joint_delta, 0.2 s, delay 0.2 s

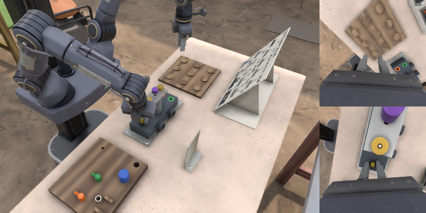R joints -18 39 -10 82 2 65 80, 511 -95 79, -9 24 -97, 94 34 0, 20. L joints -6 16 -7 88 -19 76 -131, 459 286 176, 0 0 -100, 72 -70 0, 31. Torso joints 436. Base. Camera 890 -570 806, -36 57 -73, 84 54 1

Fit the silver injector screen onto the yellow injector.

R505476493481499539502499 L500500500500500500500500 B500500500
